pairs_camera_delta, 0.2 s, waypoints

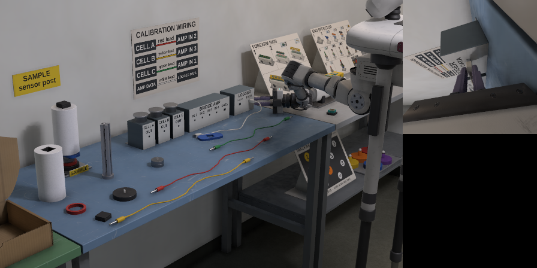R 259 -153 2929, -99 1 14, 5 95 30, 13. Base. Camera 1759, 0 -94 -34

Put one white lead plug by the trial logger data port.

position x=-7 y=-1 z=+5 rotation rx=+0.1 ry=+0.3 rz=+0.1 grip=-13 | base forward=+0 left=+0 turn_left=+0.0
